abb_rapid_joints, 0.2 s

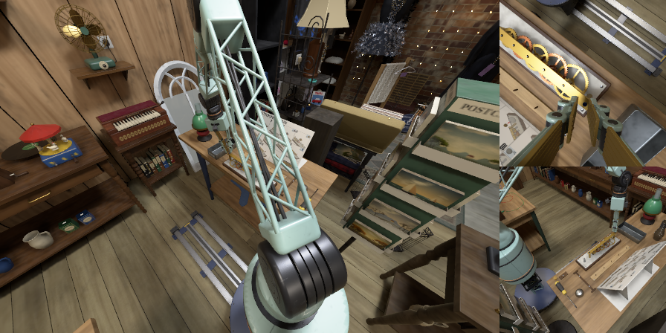R joints 25 47 97 -17 41 -131, 717 -396 911, -15 -14 -98, 86 47 -20, 19. Torso joints 165. Base. Camera 35 149 1598, 48 -53 -70, -74 -67 0
MoveAbsJ [25.3,47.4,97.3,-16.7,41.2,-131.2], vmax, fine, tool0;
g_MoveTo 19.4;
Set_torso [165.1];
Set_base [0.0,0.0,0.0];

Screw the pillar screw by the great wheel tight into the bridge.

MoveAbsJ [29.1,46.2,99.6,-4.5,35.5,-150.5], vmax, fine, tool0;
Set_base [0.1,0.0,0.0];
